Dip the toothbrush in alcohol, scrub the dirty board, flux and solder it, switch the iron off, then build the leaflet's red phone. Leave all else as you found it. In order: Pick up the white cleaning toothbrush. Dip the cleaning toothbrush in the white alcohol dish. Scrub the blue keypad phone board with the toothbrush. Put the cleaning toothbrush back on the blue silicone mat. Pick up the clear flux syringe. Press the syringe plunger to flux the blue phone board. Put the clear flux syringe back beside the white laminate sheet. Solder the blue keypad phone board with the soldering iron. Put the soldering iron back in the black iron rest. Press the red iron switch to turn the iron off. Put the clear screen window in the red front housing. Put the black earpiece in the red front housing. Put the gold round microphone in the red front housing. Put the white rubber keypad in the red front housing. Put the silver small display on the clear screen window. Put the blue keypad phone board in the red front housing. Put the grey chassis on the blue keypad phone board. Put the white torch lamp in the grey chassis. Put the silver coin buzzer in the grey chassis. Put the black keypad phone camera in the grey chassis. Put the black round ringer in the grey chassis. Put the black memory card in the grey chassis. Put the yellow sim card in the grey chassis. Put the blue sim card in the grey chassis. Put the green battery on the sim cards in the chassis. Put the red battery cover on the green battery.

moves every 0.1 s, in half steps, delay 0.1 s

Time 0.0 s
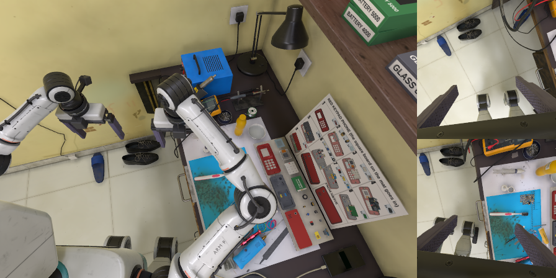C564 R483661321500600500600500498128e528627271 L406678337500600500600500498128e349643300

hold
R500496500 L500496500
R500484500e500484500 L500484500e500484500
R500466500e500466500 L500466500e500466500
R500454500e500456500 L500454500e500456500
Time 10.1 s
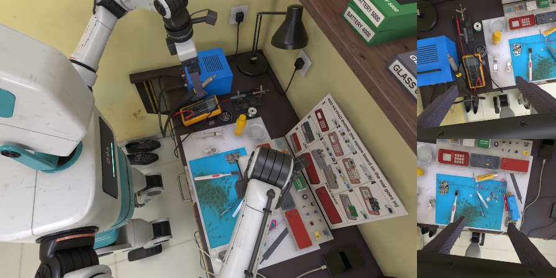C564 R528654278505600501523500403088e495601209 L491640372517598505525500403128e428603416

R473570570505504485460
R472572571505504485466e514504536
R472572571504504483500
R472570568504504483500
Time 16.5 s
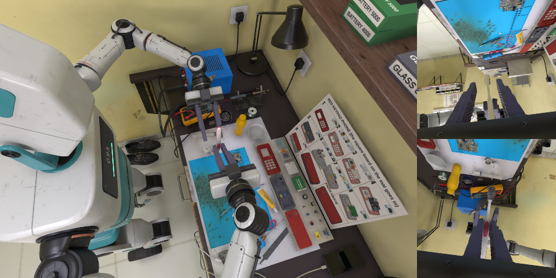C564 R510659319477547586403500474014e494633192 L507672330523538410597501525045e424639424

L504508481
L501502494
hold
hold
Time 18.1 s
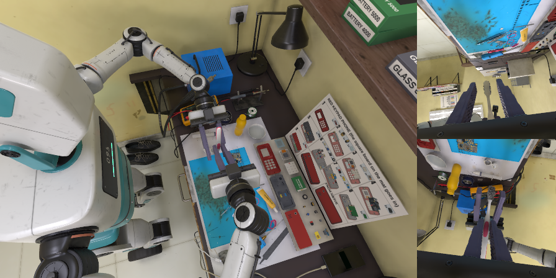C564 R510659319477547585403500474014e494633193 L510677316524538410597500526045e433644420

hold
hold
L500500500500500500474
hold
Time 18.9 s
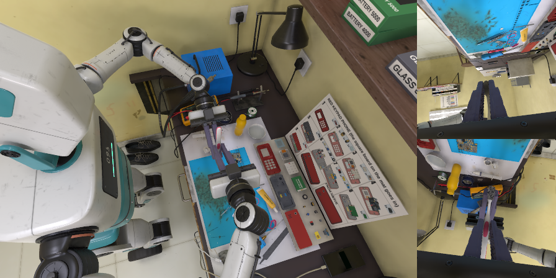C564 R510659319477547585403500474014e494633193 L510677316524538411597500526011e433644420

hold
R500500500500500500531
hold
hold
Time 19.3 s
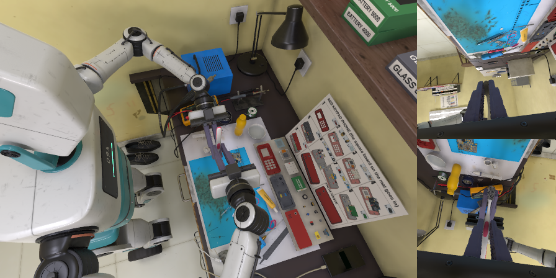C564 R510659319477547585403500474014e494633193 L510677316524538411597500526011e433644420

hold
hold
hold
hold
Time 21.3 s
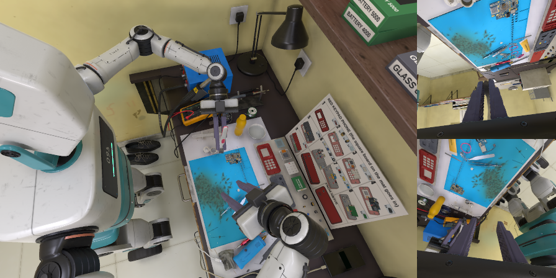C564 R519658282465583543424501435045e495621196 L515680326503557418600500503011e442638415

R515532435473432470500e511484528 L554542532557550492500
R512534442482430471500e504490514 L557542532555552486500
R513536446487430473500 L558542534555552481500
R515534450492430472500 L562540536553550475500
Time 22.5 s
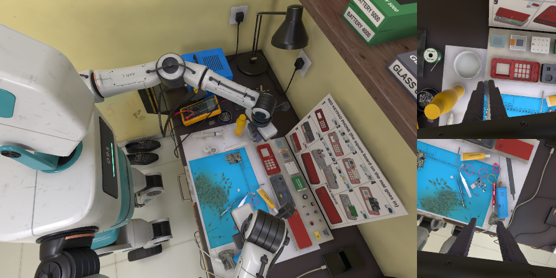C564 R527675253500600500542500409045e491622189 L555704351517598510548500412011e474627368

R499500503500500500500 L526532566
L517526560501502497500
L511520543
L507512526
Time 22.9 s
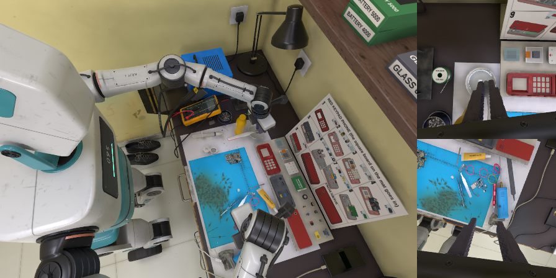C564 R527675254500600500542500409045e491623189 L560711364522597510543500410011e473632372

hold
hold
hold
L500500500
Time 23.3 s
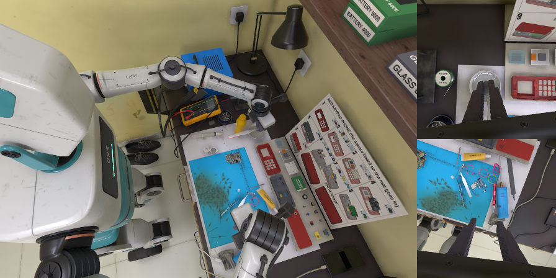C564 R527675254500600500542500409045e491623189 L561712366522597510543500410011e473634372

L500506500
L500514500
L500524500
L500532500
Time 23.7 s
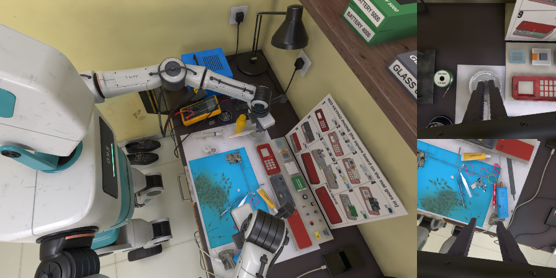C564 R527675254500600500542500409045e491623189 L561714366522597510543500410011e473635372

L500532500
L499528498
L500516500
L501506502
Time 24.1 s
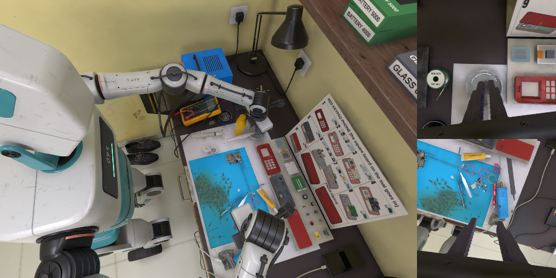C564 R527675254500600500542500409045e491623189 L561720366522597510543500410011e473639370

hold
hold
hold
hold
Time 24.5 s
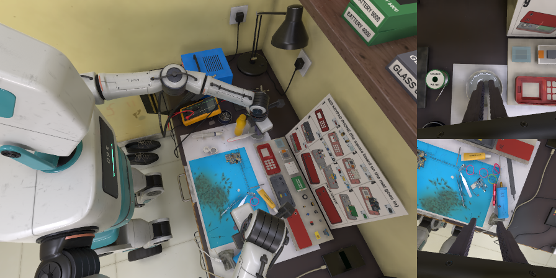C564 R527675254500600500542500409045e491623189 L561721366522597510543500410011e473640370

L500492500
L500478500e503478501
L498464489e502466503
L493454471e502466506
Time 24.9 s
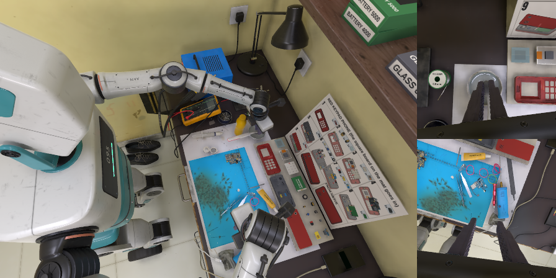C564 R527675254500600500542500409045e491622189 L561717366522597511543500410011e473638370

L484460449500504500500
L473472422502512499500
R500500500 L459490426501526497500
L447504458501542494500
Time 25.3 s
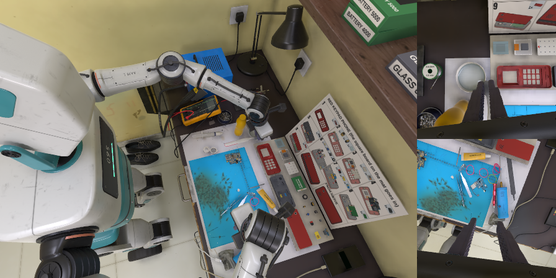C564 R527675254500600500542500409045e491623189 L557710353524597510537500407011e473630373

L437510484500554493500e463468583
L428512492499560491500
L427512495499564491500
L440512496497552492500
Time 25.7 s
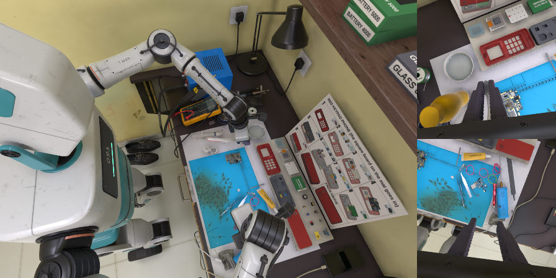C564 R527676254500600500542500409045e491622189 L542712349533594499497500400011e465623389

L460508497498534497500
L482504498499516498500
L494502499
hold
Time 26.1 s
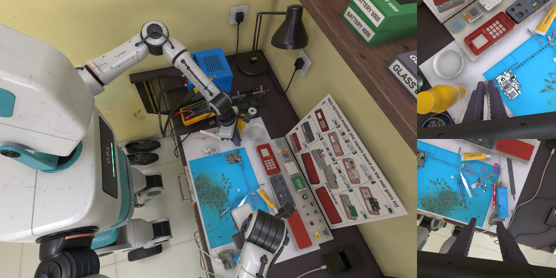C564 R527676254500600500542500409045e491622189 L535713348535593491475500403011e458624400

hold
L495504489
L491508475
L483514456e516496477
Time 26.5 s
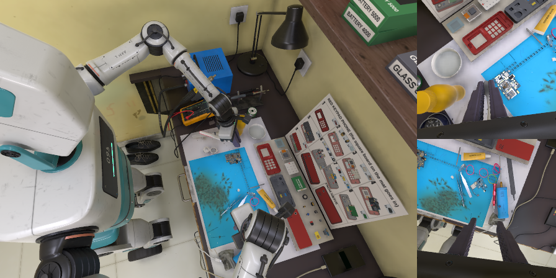C564 R527676254500600500542500409045e491622189 L535714347535593491475500403011e458624399

L477518446
L480522454
L487526468500502500500
L494526483
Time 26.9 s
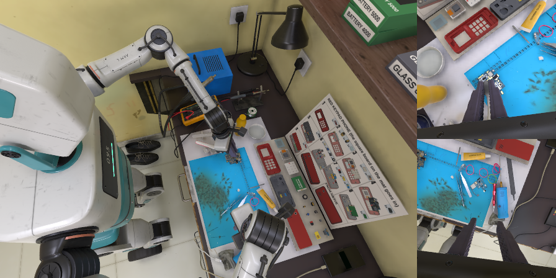C564 R527675254500600500542500409045e491623189 L531718337535593491475500403011e462624395

L498522494
L507512500
L515508505
L522508505
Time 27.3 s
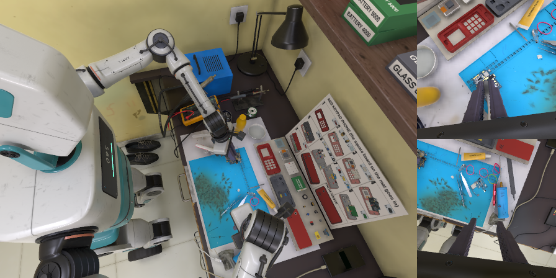C564 R526675254500600500542500409045e491623189 L531721335535593490474500403011e463626393

L518508505
L505508504
L492508503
L482508502
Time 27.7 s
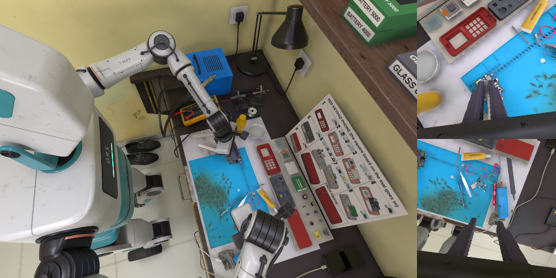C564 R527676254500600500542500409045e491623189 L533721336536593490474500403011e463627393

L477508501
L488508503e502494496
L504508507
L514508510
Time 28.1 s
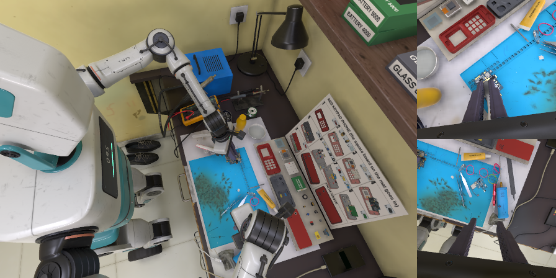C564 R527675254500600500542500409045e491622189 L531721336536593490474500403011e463626394

L516508514
L505508508
L489506502
L481506500
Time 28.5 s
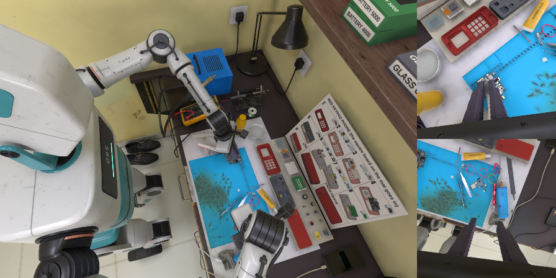C564 R527676254500600500542500409045e491622189 L533721337536593490474500403011e463627393

L477506498
L492506498
L507506500
L518506502
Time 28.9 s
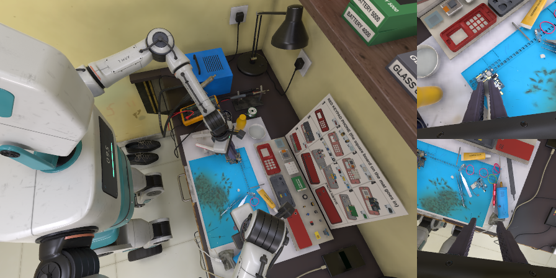C564 R526675254500600500542500409045e491622189 L531721337535593491475500403011e462626394

L518506502
L506506498
L491506494
L484506489
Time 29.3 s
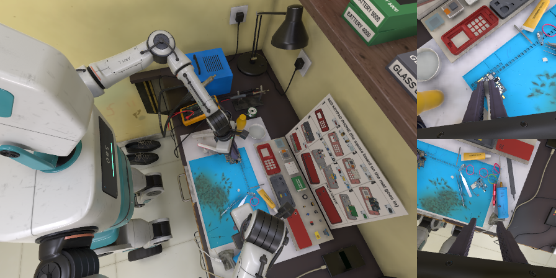C564 R527675254500600500542500409045e491622189 L533722337535593491475500403011e463627393

L481506489
L494506494
L507506500499500503500
L517506504
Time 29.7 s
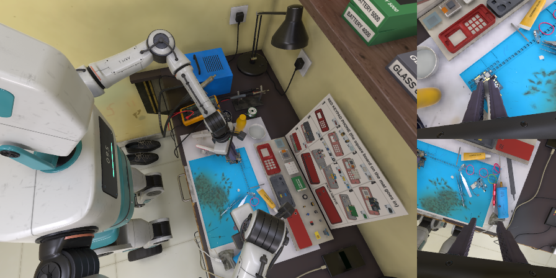C564 R526675254500600500542500409045e491622189 L531721336535593491475500403011e463627393

L518506505
L505506504e502498496
L491506504
L482506502
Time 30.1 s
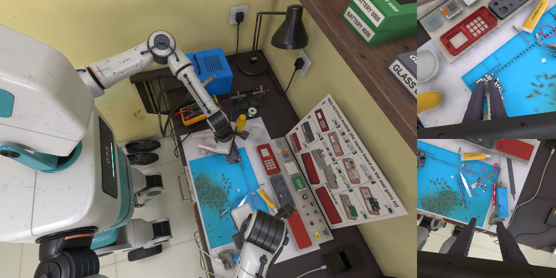C564 R527676254500600500542500409045e491622189 L533722336535593491475500403011e463627392

L478506502
L488506503
L504506507
L513506509
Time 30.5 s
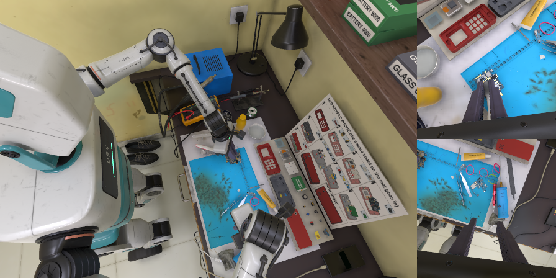C564 R527675254500600500542500409045e491622189 L531722336535593490475500403011e462626394

L515506509
L505506504
L492506498
L484506494
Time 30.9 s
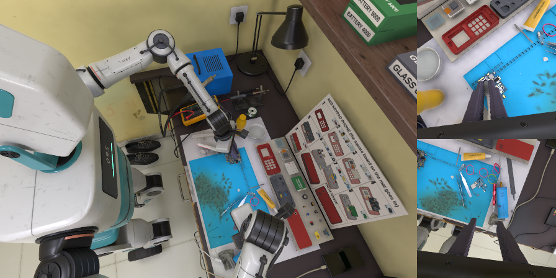C564 R527675254500600500542500409045e491622189 L533722337535593491475500403011e463627393

L479506490
L490506492
L505506497
L516506499
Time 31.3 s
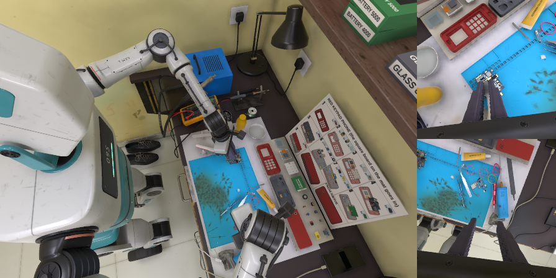C564 R527675254500600500542500409045e491622189 L531722337535593491475500403011e463626394

L519506500e507498488
L506506498e505496492
L492506498
L482506498
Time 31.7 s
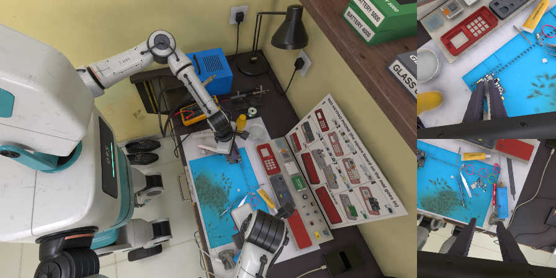C564 R527675254500600500542500409045e491622189 L533722336535593491475500403011e464626392

L476506496
L489506498
L506506501
L517506501
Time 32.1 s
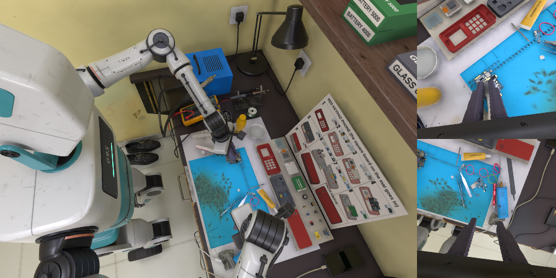C564 R526675254500600500542500409045e491622189 L531722336535593491475500403011e463626393

L520504501
L513496501
L504486500
L496470483
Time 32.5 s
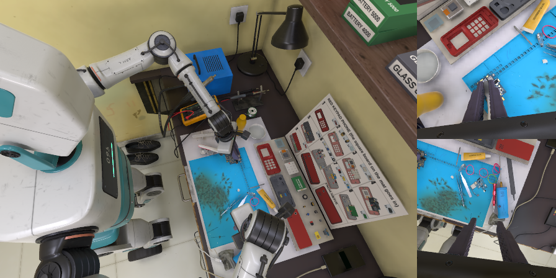C564 R527676254500600500542500409045e491622189 L534721336534593491475500403011e464627392

L487460468
L481468455
L479482449e511478474
L481492460e511486476
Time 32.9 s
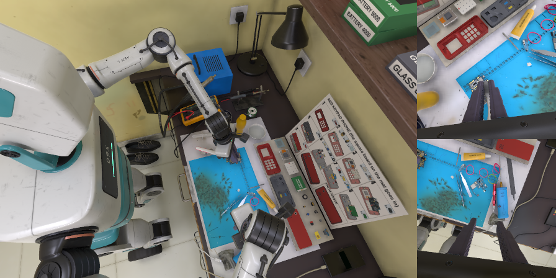C564 R527675254500600500542500409045e491622189 L531715329535593491475500403011e464623390

L488494474
L494498487
hold
L500500500
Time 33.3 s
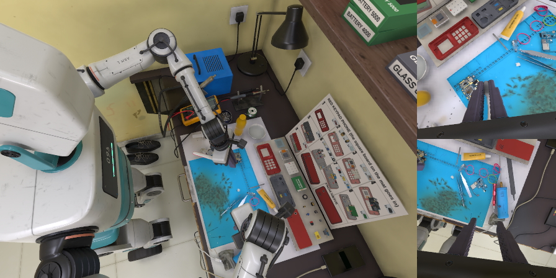C564 R527675254500600500542500409045e491622189 L529714324535593491475500403011e466621387

hold
hold
hold
L501504509
